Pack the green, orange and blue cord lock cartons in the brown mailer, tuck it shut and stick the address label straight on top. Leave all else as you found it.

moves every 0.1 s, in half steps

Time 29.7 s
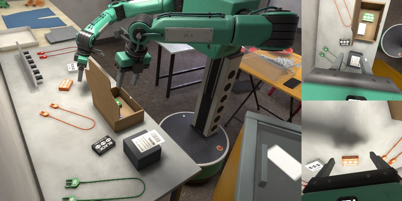C538 R409665510475597497514500401110e452603601 L481611413476597509581515557050e588551400

R390506510499516502500
R396504509500516503500
R418502507500512503500
R445500503
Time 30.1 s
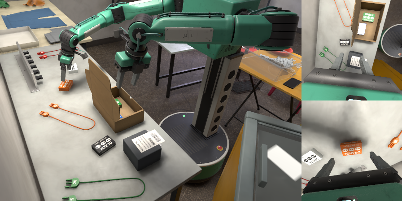C538 R387666512475597499503500400110e451604591 L481611413476597509581515557050e588551400

R473498501499502502500
R492498501
hold
hold
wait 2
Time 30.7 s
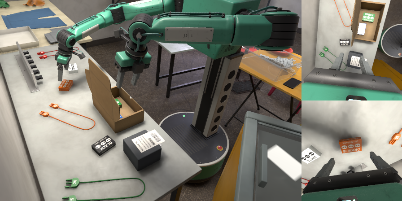C538 R384666512474597499503500400110e452604589 L481611413476597509581515557050e588551400

R503498500
R504498498
hold
hold
hold
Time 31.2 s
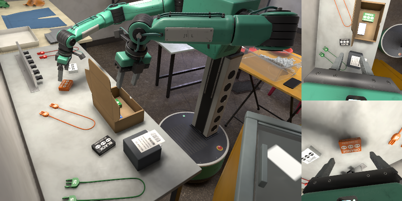C538 R384667511474597499503500400110e452604589 L481611413476597509581515557050e588551400

R502508501500502500500
R502520501500504500500
R502538501500504500500e504514480
R500550500500506500500e506518474
